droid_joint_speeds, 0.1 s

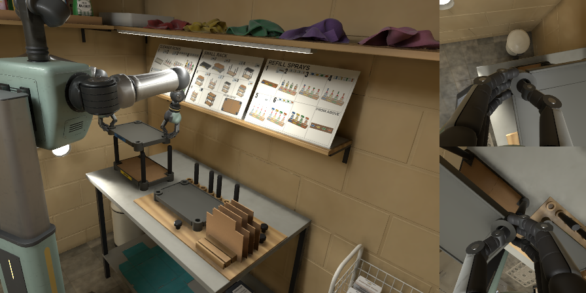R joints 96 19 -110 62 -68 23 -152, 665 -127 1061, -1 22 -98, 30 -93 -21, 6, tips 0 -12 144, 23 1 144, 0 12 147, -23 3 145. L joints 100 36 -113 95 -72 -11 -69, 617 254 1053, 26 15 -95, 79 -61 11, 5, tips 0 14 144, 23 1 144, 0 -9 146, -23 -7 146. Torso joints 880. Base. Camera -656 -938 1619, 87 33 -37, 38 -92 6

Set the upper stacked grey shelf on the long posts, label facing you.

[0.00, -0.03, -0.04, -0.11, -0.01, 0.06, -0.08, 1.00, 0.000, 0.000, 0.000, 0.000, 0.000, 0.000, 0.000, 0.000, 0.000, 0.000, 0.000, 0.000, -0.01, -0.03, 0.00, -0.04, 0.01, 0.01, -0.01, 1.00, 0.000, 0.000, 0.000, 0.000, 0.000, 0.000, 0.000, 0.000, 0.000, 0.000, 0.000, 0.000, 0.000, 0.000, 0.000, 0.00]
